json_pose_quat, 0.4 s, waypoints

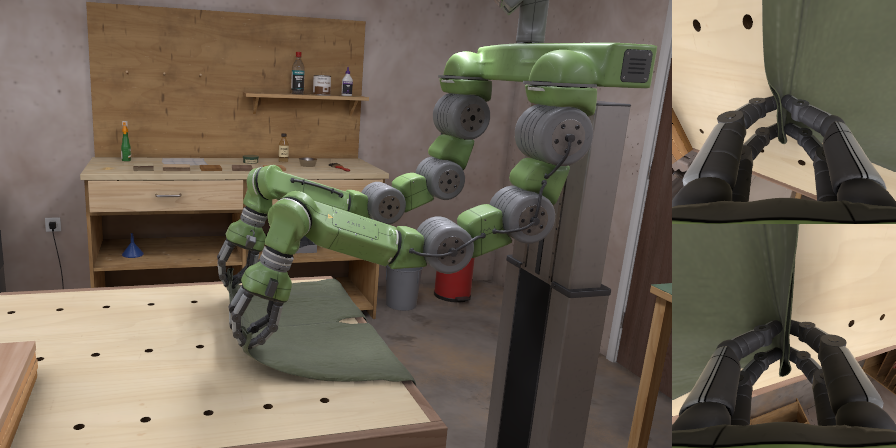R 678 -158 966, 34 0 -94, 94 0 34, 0, tips 18 -9 147, 18 7 148, -18 6 148, -18 -10 147. L 678 164 967, 34 0 -94, -94 0 -34, 0, tips 20 4 147, 18 -10 147, -18 -7 147, -18 8 148. Base. Camera 813 1231 1478, -27 -93 -25, -96 26 5
{"right": {"position": [0.678, -0.158, 0.966], "rotation": [0.125, 0.696, 0.696, 0.122], "gripper": 0.000, "thumb": [0.018, -0.009, 0.147], "index": [0.018, 0.007, 0.148], "middle": [-0.018, 0.006, 0.148], "ring": [-0.018, -0.010, 0.147]}, "left": {"position": [0.678, 0.164, 0.967], "rotation": [0.123, -0.695, 0.697, -0.123], "gripper": 0.000, "thumb": [0.020, 0.004, 0.147], "index": [0.018, -0.010, 0.147], "middle": [-0.018, -0.007, 0.147], "ring": [-0.018, 0.008, 0.148]}, "base": [0.000, 0.000, 0.000]}

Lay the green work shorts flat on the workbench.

{"right": {"position": [0.677, -0.159, 0.966], "thumb": [0.018, 0.027, 0.122], "index": [0.018, -0.042, 0.106], "middle": [-0.018, -0.043, 0.105], "ring": [-0.018, 0.037, 0.109]}, "left": {"position": [0.677, 0.164, 0.968], "thumb": [0.018, -0.032, 0.120], "index": [0.018, 0.037, 0.108], "middle": [-0.018, 0.039, 0.108], "ring": [-0.018, -0.040, 0.108]}, "base": [0.075, 0.000, -0.003]}
